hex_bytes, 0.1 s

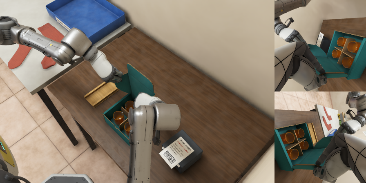R -5 818 500, 29 82 48, -85 0 52, 2, tips 16 34 134, 18 56 136, 7 49 68, -11 46 60. L -135 818 641, 51 82 26, -46 0 89, 1, tips 16 -35 134, 18 -55 135, 7 -49 68, -11 -47 60. Base. Camera 1022, -6 82 57, 100 7 0

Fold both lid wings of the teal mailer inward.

8037E2786800800800D237F37C98007FC83E80B8007F382680080D81980F82577D80481D800D607F28388008017C67FA80080083380080080D800800800
